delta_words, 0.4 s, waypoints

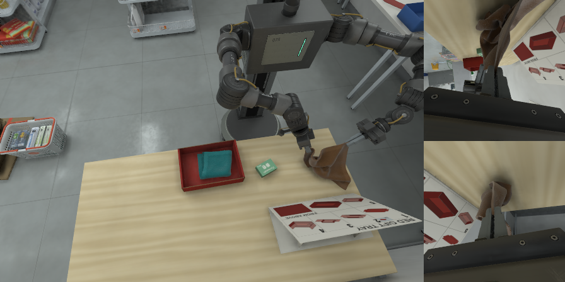R 429 862 392, 50 81 -30, 15 26 95, 3. L 600 826 404, -78 54 -32, 14 -34 -93, 3. Base. Camera 995, -2 89 45, 100 2 0

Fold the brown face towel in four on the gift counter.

R left 5 up 36 away 12 tipaway 3 ccw 10 tipleft 1 open 1 L right 19 up 26 away 20 tipaway 4 cw 1 tipleft 2 open 1 B500500500
